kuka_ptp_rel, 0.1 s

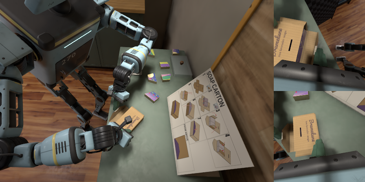R joints 83 48 -61 99 86 -64 -42, 546 -171 51, 15 56 -82, 98 -16 8, 0. L joints 104 16 -95 106 70 -60 -9, 407 -85 30, 3 -44 -90, -98 19 -12, 0. Torso joints 372. Base. Camera 673 -382 695, -26 55 -79, 87 49 5

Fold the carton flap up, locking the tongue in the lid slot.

R: GRIP(0.1)
L: PTP_REL {A1 -0.16, A2 -0.09, A3 -0.07, A4 -0.49, A5 0.03, A6 0.20, A7 -0.39}
